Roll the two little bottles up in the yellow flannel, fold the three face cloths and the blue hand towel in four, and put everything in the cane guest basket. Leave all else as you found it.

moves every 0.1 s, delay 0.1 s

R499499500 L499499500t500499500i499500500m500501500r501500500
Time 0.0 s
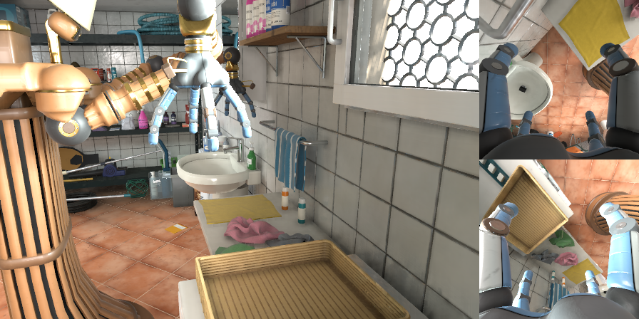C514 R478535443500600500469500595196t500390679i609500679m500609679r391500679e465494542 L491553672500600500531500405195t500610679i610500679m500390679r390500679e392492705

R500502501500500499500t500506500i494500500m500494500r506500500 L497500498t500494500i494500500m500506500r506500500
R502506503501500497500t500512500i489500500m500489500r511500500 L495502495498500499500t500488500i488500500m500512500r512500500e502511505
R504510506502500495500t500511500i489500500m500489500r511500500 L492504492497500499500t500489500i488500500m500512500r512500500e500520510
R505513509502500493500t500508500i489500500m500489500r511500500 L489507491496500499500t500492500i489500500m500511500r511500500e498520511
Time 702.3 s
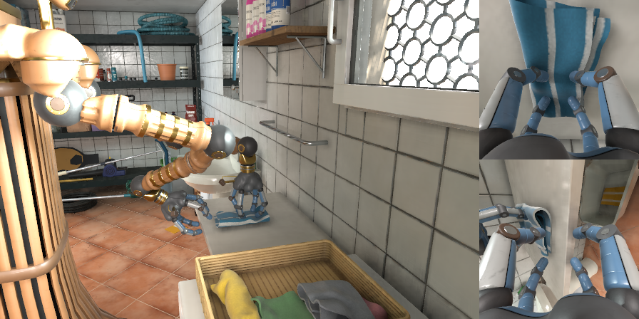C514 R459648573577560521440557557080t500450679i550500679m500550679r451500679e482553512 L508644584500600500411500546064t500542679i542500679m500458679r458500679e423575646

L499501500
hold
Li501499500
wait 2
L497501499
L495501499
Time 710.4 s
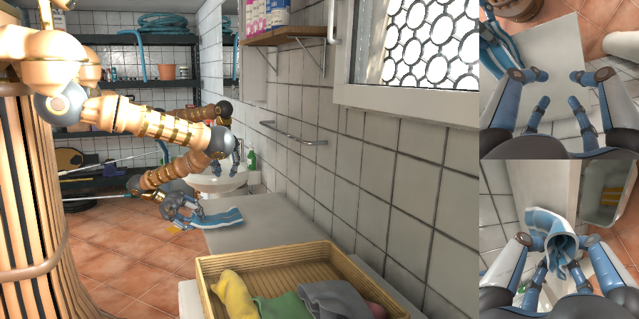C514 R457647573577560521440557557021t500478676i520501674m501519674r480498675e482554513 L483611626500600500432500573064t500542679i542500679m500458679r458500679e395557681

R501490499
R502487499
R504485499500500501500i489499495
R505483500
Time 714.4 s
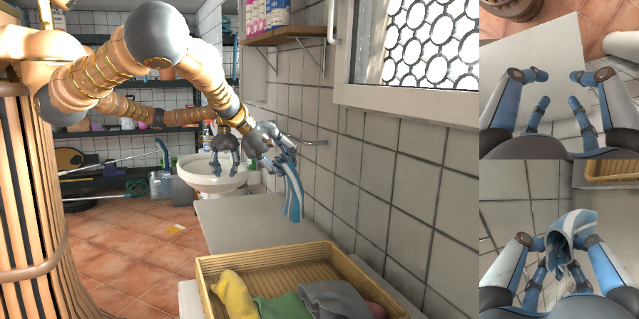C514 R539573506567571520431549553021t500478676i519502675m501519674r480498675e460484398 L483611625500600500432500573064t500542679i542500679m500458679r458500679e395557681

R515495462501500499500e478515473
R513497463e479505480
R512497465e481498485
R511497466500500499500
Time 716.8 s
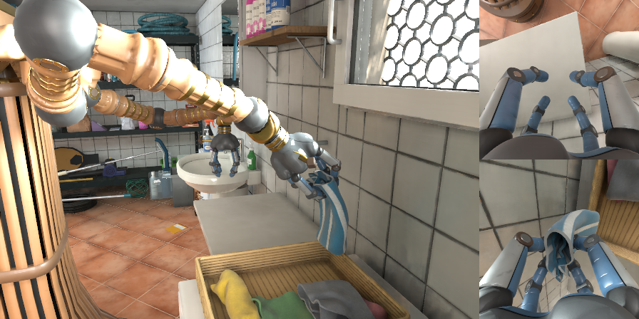C514 R555573459570568521433551554021t500478676i519502675m501519674r480498676e434485378 L483611625500600500432500573064t500542679i542500679m500458679r458500679e395557681

hold
hold
hold
hold
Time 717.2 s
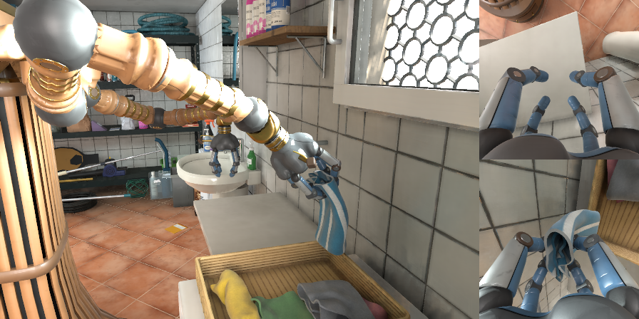C514 R555573459570568521433551554021t500478676i519502675m501519674r480498676e434485378 L483611625500600500432500573064t500542679i542500679m500458679r458500679e395557681

hold
hold
hold
hold
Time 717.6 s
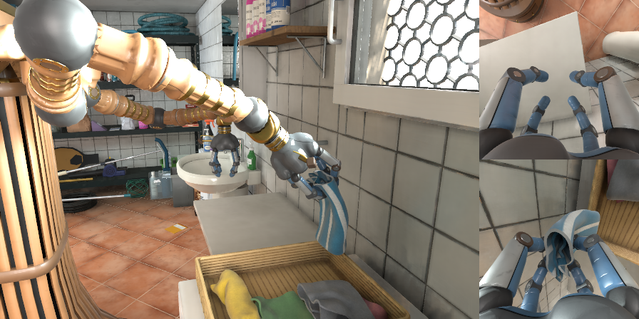C514 R555573459570568521433551554021t500478676i519502675m501519674r480498676e434485378 L483611625500600500432500573064t500542679i542500679m500458679r458500679e395557681

R500503501500500499500
R501508502
R502514503501500498500
R503517503501501497500
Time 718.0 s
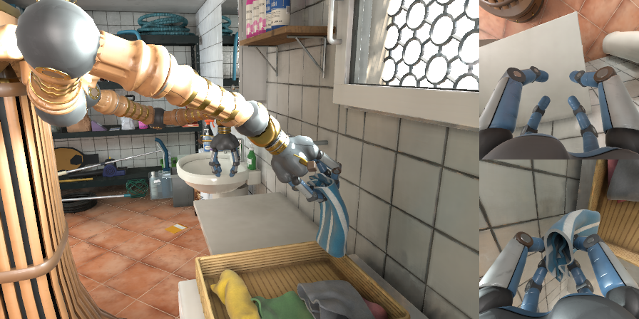C514 R556575459571568521434552554021t500478676i519502675m501519674r480498676e435488378 L483611625500600500432500573064t500542679i542500679m500458679r458500679e395557681

R503520502501501497500
R502520502500501497500
R501520502500501496500
R501519503501501496500t500509496
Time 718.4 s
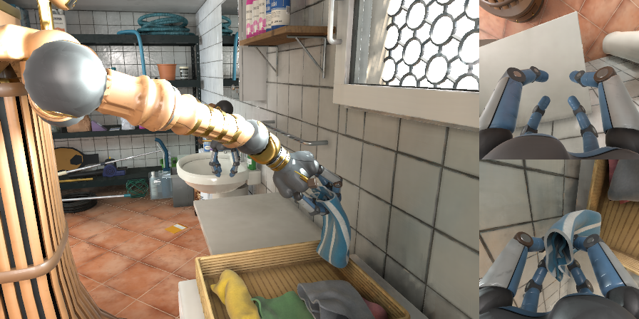C514 R558586460574564521437555555021t500478676i519502674m501519674r480498676e437506375 L483611625500600500432500573064t500542679i542500679m500458679r458500679e395557681

R501518502
R500517501501500498500i489498494m499488494
R499516501501500498500r515502492
R499515500500500498500
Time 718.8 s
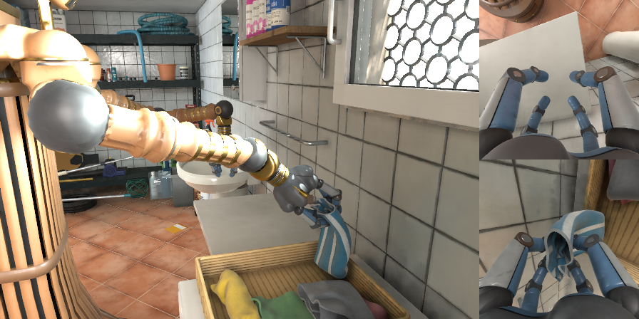C514 R559594460576561522439556557021t500479676i519502674m501519674r480498676e436518374 L483611625500600500432500573064t500542679i542500679m500458679r458500679e395557681

R496511500500500498500i488498494
R492509499
R488507498
R484506496
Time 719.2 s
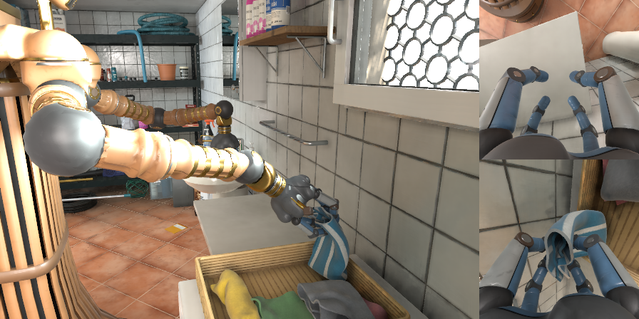C514 R557599460577560522440556557021t500479676i519502674m501519675r480498676e433524372 L483611625500600500432500573064t500542679i542500679m500458679r458500679e395557681

R483507496
R483508497500500501500
R484509497
R485509497499500501500
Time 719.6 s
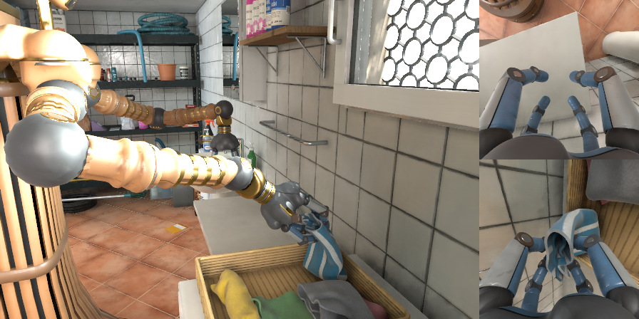C514 R550602458577561522440556557021t500479676i519502674m501519675r480498676e429527370 L483611625500600500432500573064t500542679i542500679m500458679r458500679e395557681

R486510496499500502500
R485511497
R485510498500500501500
R485510497500500502500
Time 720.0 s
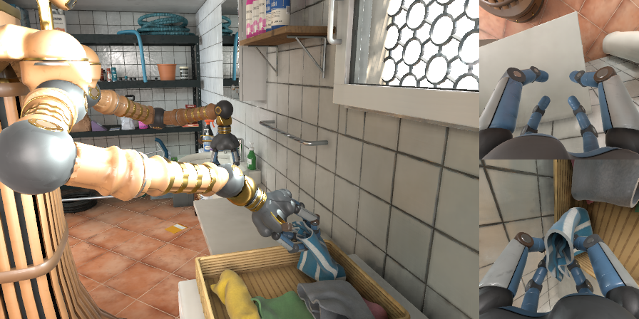C514 R544608456575562521438555556021t500479676i519502675m501519675r480498676e423530368 L483611625500600500432500573064t500542679i542500679m500458679r458500679e395557681

R485511496499500502500
R485511497499500502500
R485510498500500502500
R485510497500500502500
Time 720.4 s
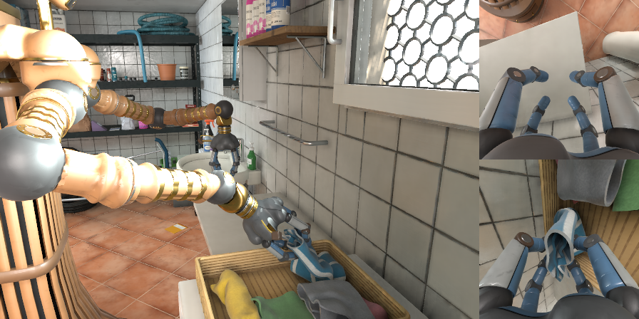C514 R538613455573565521437554556021t500479676i519502675m501519675r480498676e420531367 L483611625500600500432500573064t500542679i542500679m500458679r458500679e395557681

R486511497499500502500
R487510497499500502500
R487510497499500503500
R486509497499500503500
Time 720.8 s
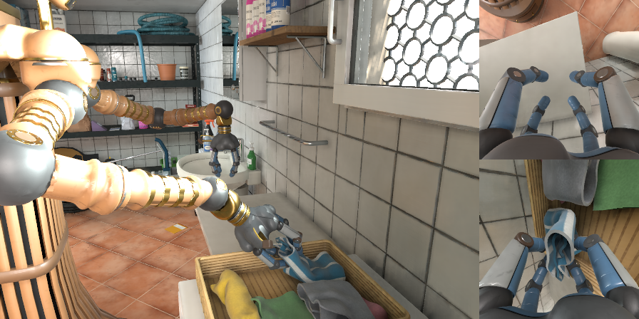C514 R532618453571567520435552555021t500479676i519502675m501519675r481498676e417532366 L483611625500600500432500573064t500542679i542500679m500458679r458500679e395557681

R487508497499500503500m499487494
R488509497499500503500
R489508498499499503500
R489507498499499503500t500509496r515502492
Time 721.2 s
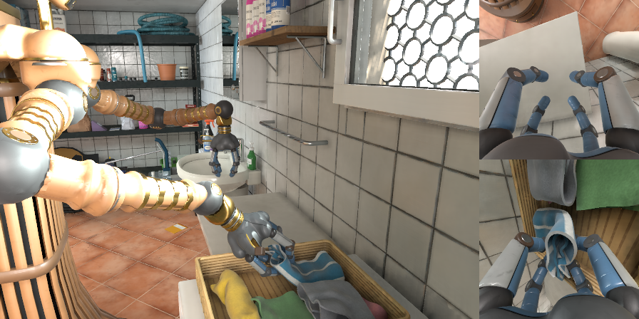C514 R527622452569570519433550555020t500479676i519502675m501518675r481498676e416531366 L483611625500600500432500573064t500542679i542500679m500458679r458500679e395557681

R490507499499500503500
R491507499499500503500m499487493
R493505499t500509495i487498494r516502492
R495503499500500502500
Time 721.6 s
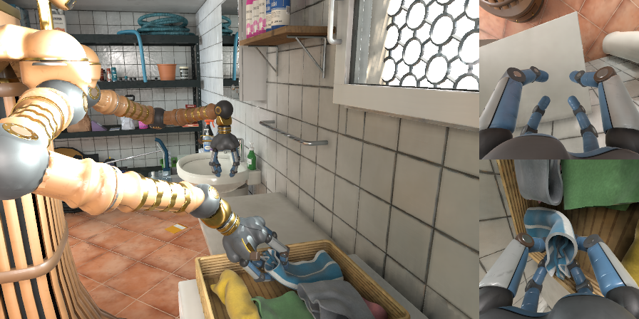C514 R523626451565573519431548554020t500479676i519502675m501519676r481498676e415530366 L483611625500600500432500573064t500542679i542500679m500458679r458500679e395557681

R496502500
R497500501499500501500t500510495m498486492
hold
R498499500
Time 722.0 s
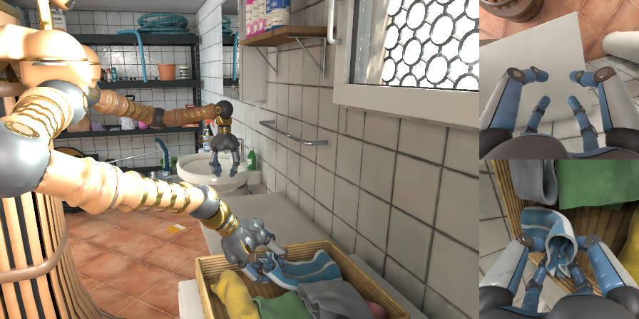C514 R522627451564574518430547554020t500479676i519502675m502519676r481498676e416529366 L483611625500600500432500573064t500542679i542500679m500458679r458500679e395557681

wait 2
Rr516502491
hold
Rr515502491
Rt500503498i495498497m498494496r507502495
R499499500t500490501i509498501m498509501r491502500
R499499499t500482502i519498503m499519503r481502502
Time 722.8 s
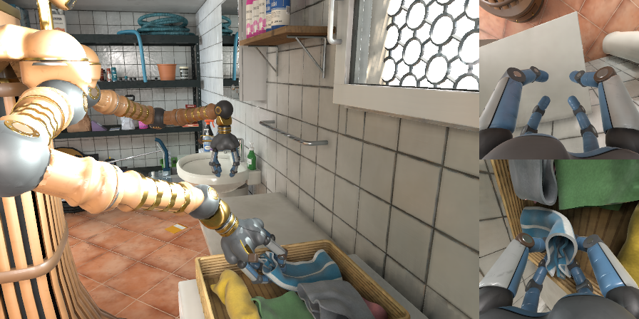C514 R522627450564575518430547554021t500479677i519502675m501519676r481498676e416529366 L483611625500600500432500573064t500542679i542500679m500458679r458500679e395557681

Rt500482502i520498503m498521503r479502503
R498499500i515499503m499516503r483501503
R498499500t500497500i506499501m500506501r494500501
R499499499m500501500
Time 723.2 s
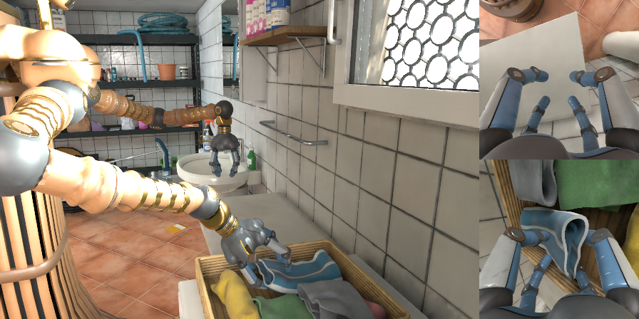C514 R522627450564575518430547554060t500460679i539500678m500539679r461500679e416528366 L483611625500600500432500573064t500542679i542500679m500458679r458500679e395557681

R499500499t500501500i499500500
Rm500499500r501500500
R499499500
hold
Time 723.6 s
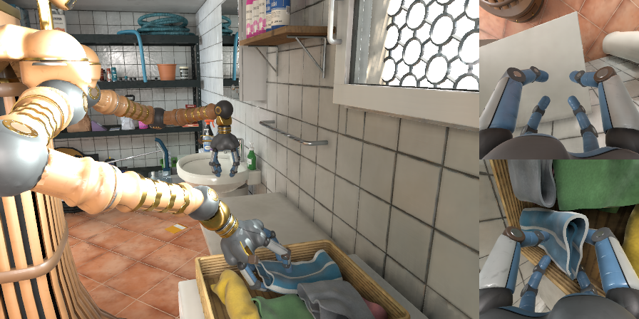C514 R522627449564575518430547554060t500460679i540500679m500540679r460500679e416528366 L483611625500600500432500573064t500542679i542500679m500458679r458500679e395557681

hold
hold
hold
R498499500
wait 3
R498498500
R496498500
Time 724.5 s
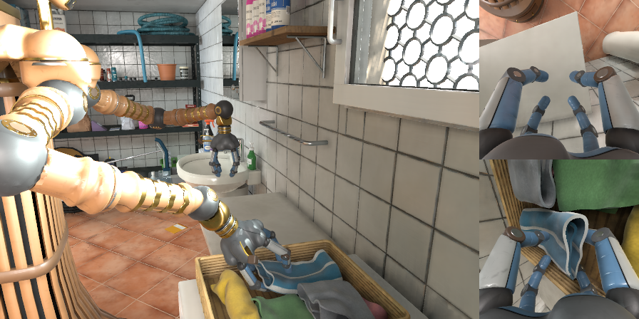C514 R522627449564575518430547554060t500460679i540500679m500540679r460500679e415528365 L483611625500600500432500573064t500542679i542500679m500458679r458500679e395557681

R494498499500500501500
R493497499500500502500
R492495498499500502500
R491495498499500502500
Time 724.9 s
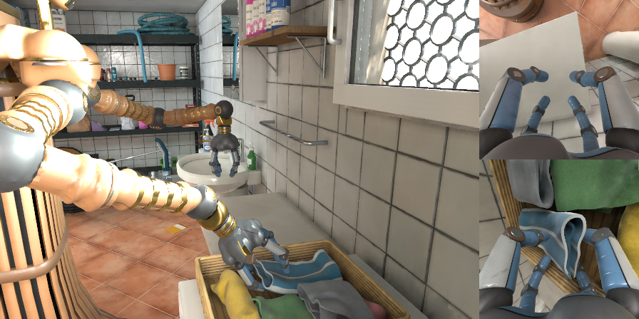C514 R520627448563576518429546554060t500460679i540500679m500540679r460500679e415525365 L483611625500600500432500573064t500542679i542500679m500458679r458500679e395557681

R490494498499500502500
R490493498499500503500
R490492498499500503500
R490491498499500504500
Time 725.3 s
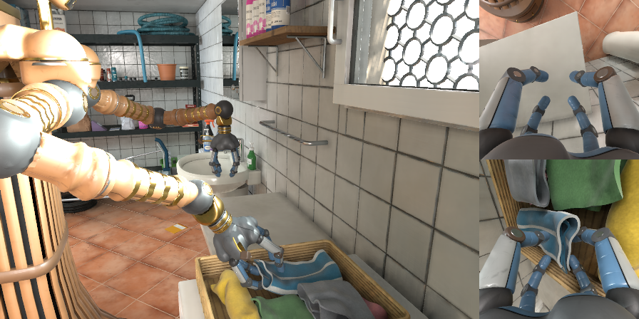C514 R516624447560578517428544553060t500460679i540500679m500540679r460500679e414519365 L483611625500600500432500573064t500542679i542500679m500458679r458500679e395557681

R490489498499500504500
R490487498499500504500
R492485499499500505500
R494483499498500506500
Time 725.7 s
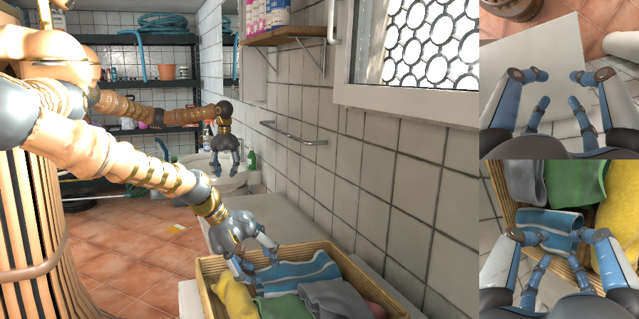C514 R512621446556581516425541553060t500460679i540500679m500540679r460500679e415510365 L483611625500600500432500573064t500542679i542500679m500458679r458500679e395557681

R496481498498500507500
R498477498498500507500e517452516
R499474498498500507500e515450519
R499473498498499508500e512455519
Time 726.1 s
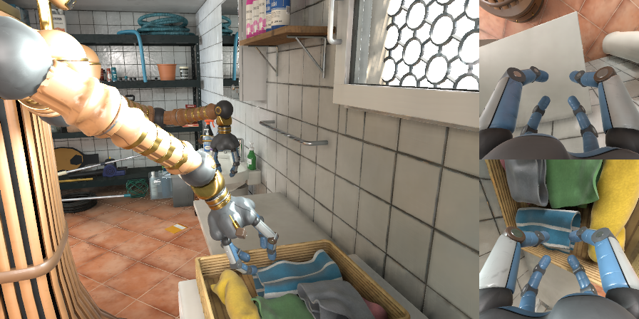C514 R510611445547587513422534552060t500460679i540500679m500540679r460500679e422487372 L483611625500600500432500573064t500542679i542500679m500458679r458500679e395557681

R501473497498499509500e510463518
R504474496497500509500e510471516
R508475496497500510500e509486510
R513474494497500511500e509503503
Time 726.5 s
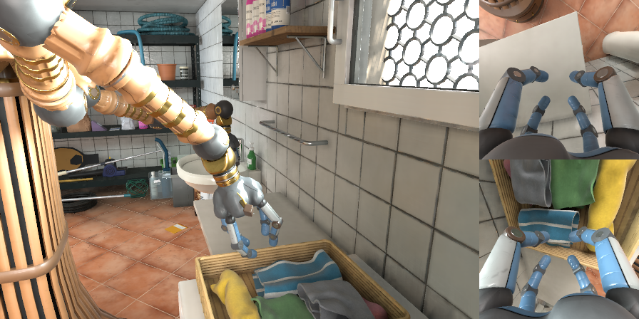C514 R511602443537592510418527550060t500460679i540500679m500540679r460500679e424475377 L483611625500600500432500573064t500542679i542500679m500458679r458500679e395557681

R516475492497500511500e511515498
R519476491497500511500e515522497
R519478492497500509500e518524499
R517481493498500508500e519523501
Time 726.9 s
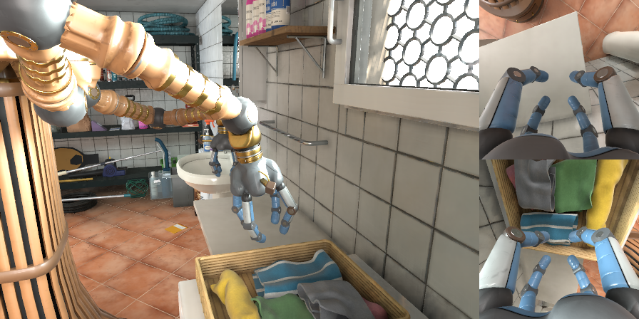C514 R519590439520598506414514549060t500460679i540500679m500540679r460500679e428481377 L483611625500600500432500573064t500542679i542500679m500458679r458500679e395557681

R513486495498500506500e517518502
R508491496499500504500e513513502
R503495498
R500498500499500500500
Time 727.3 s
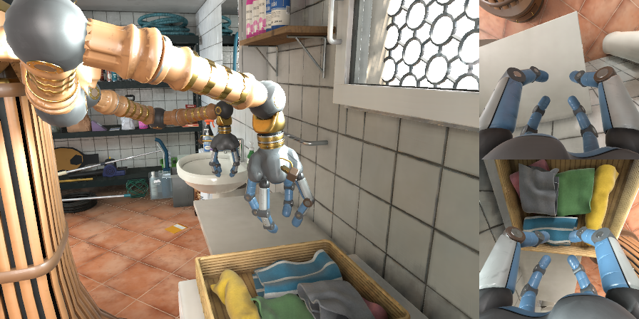C514 R524585437512599504413508549060t500460679i540500679m500540679r460500679e432486377 L483611625500600500432500573064t500542679i542500679m500458679r458500679e395557681

hold
hold
hold
hold
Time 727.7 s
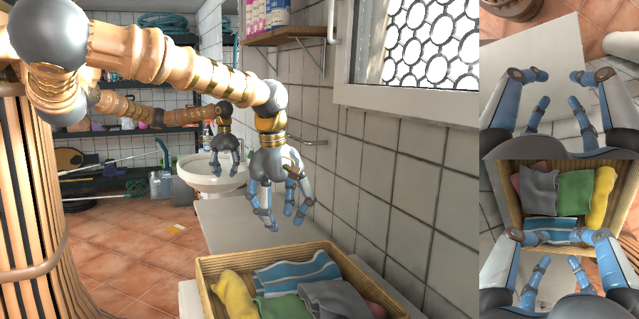C514 R524585437512599503413509549060t500460679i540500679m500540679r460500679e433486377 L483611625500600500432500573064t500542679i542500679m500458679r458500679e395557681

R499496495
R499493490500500501500
R499489484500500502500
R500486480499500503500
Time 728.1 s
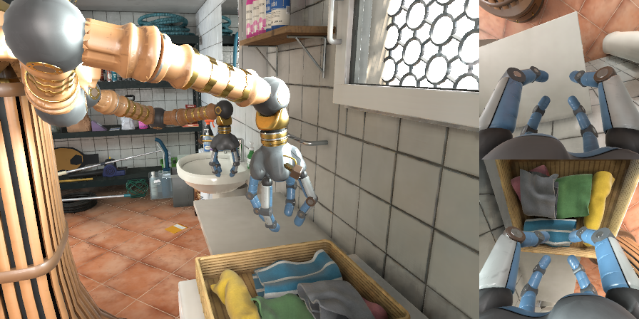C514 R524583434511599503413508549060t500460679i540500679m500540679r460500679e431486376 L483611625500600500432500573064t500542679i542500679m500458679r458500679e395557681

R501484476499500503500e498494501
R500483473499500503500e498493502
R500482472498500504500e499494502
R501481473498500504500e501495502
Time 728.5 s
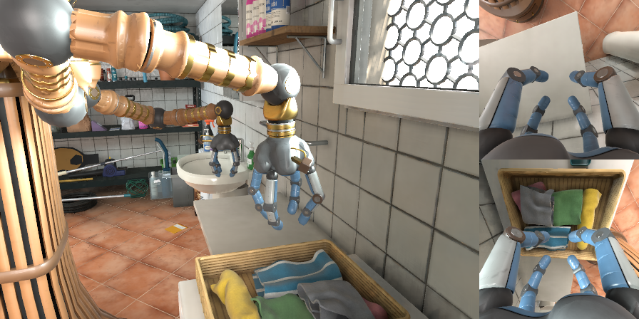C514 R525575420505600502413503549060t500460679i540500679m500540679r460500679e428483376 L483611625500600500432500573064t500542679i542500679m500458679r458500679e395557681

R501481473499500503500e501495502
R501482473499500503500e501496502 L499500501
R501481473499500502500e501497502
R501481474499500501500e500505498
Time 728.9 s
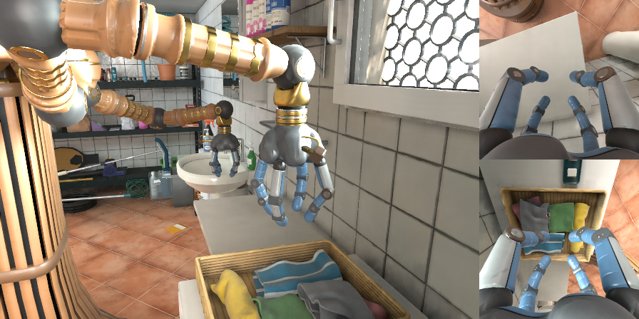C514 R526567408501600501413500549060t500460679i540500679m500540679r460500679e426481376 L483611625500600500432500573064t500542679i542500679m500458679r458500679e395557681

R500483477499500501500e501514495
R500487481499500502500
R500490486
R500492492
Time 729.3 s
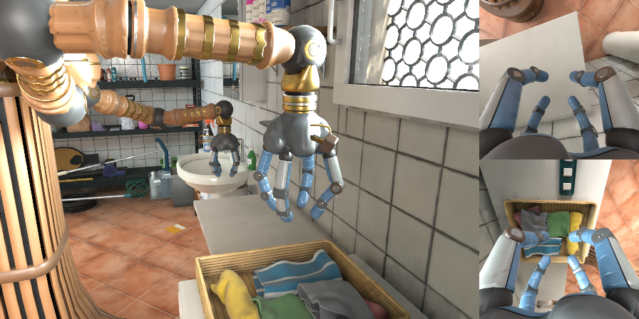C514 R526562399498600500413498549060t500460679i540500679m500540679r460500679e425484374 L483611625500600500432500573064t500542679i542500679m500458679r458500679e395557681

R499495497
hold
hold
hold
